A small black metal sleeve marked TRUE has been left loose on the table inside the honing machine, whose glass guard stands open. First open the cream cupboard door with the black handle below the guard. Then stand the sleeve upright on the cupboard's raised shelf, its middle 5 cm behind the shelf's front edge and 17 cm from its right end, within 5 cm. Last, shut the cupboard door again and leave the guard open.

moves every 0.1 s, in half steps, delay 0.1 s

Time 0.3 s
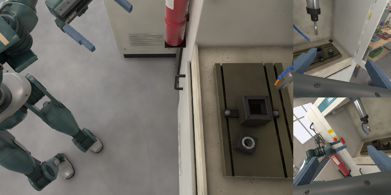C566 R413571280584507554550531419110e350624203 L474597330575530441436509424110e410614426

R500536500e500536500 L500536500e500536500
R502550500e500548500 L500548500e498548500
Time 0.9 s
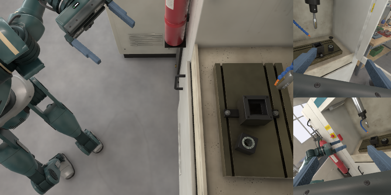C566 R413585280584507554550531419110e350638203 L474611330575530441436509424110e410628426

R500520500e502522502 L500520500e508528497
hold
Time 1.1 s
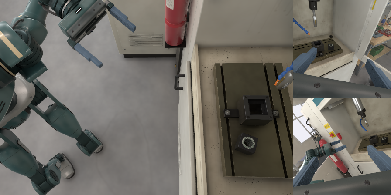C566 R413588280584507554550531419110e350641203 L474613330575530441436509424110e410631426

hold
hold
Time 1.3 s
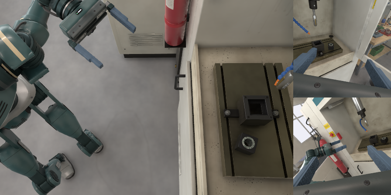C566 R413587280584507554550531419110e350640203 L474613330575530441436509424110e411631426

hold
L500500500
L502502500
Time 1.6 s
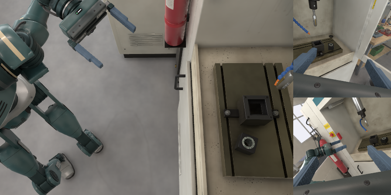C566 R413588280584507554550531419110e350640203 L474613330575530441436509424110e411631426

L506506499501502504500
L512514500503506508500
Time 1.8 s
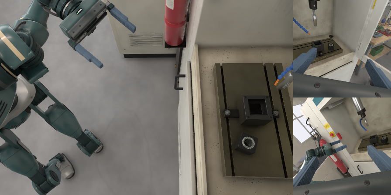C566 R413588280584507554550531419110e350640203 L475614330574531441436508424110e411631426

L518526501506508511500
L526536500506512515500
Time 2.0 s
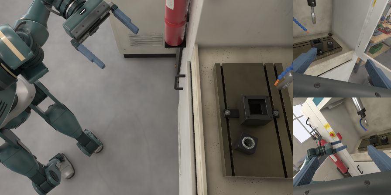C566 R413588280584507554550531419110e350640203 L477616330571535439433507426110e412631426

L533544501506514517500e508498499
L539554503505516520500e510498497
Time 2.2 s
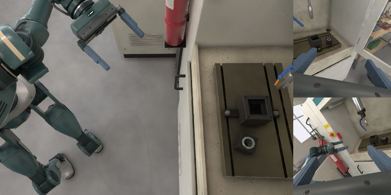C566 R413588280584507554550531419110e350640203 L480621330565541436429504430110e413632425

L543564506505518522500e512496496
L548574509503520524500e516498496
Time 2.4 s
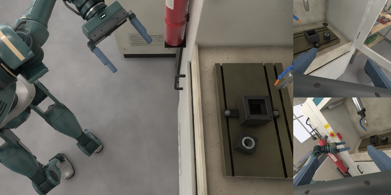C566 R413588280584507554550531419110e350641203 L484627331558547433424500435110e414631425

L553582515501520522500e516498496
L555594520499518520500e518502496
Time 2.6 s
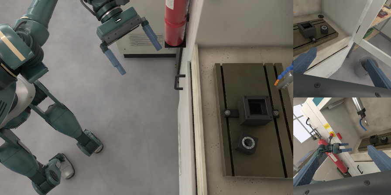C566 R413588280584507554550531419110e350640203 L488634332551550430421495439110e415631425

L557604528497514519500e518506496
L558612538496510517500e518506496
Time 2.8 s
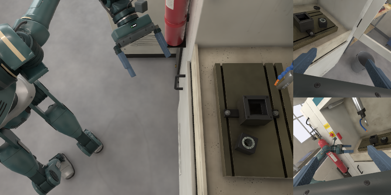C566 R413588280584507554550531419110e350640203 L494644334542553427418488444110e417631424

L555620549496506513500e516504496
L551630561499500510500e514504496
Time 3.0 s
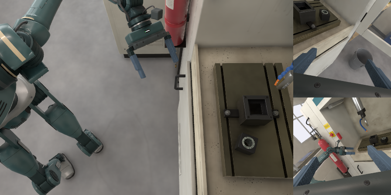C566 R413588280584507554550531419110e350640203 L502659340535554424417481448110e420633424

L547636574503496506500e512500496
L538640584506494503500e512502496
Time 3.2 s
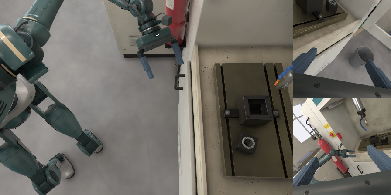C566 R413588280584507554550531419110e350640203 L506673347535555424418478447110e421633423

L527642593510490503500e512504496
L516638603516490500500e510502497
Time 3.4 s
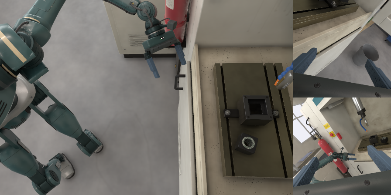C566 R413588280584507554550531419110e350640203 L509685355536557426420479444110e422633423

L507628608520490499500e510502497
L497618609522490499500e508500497
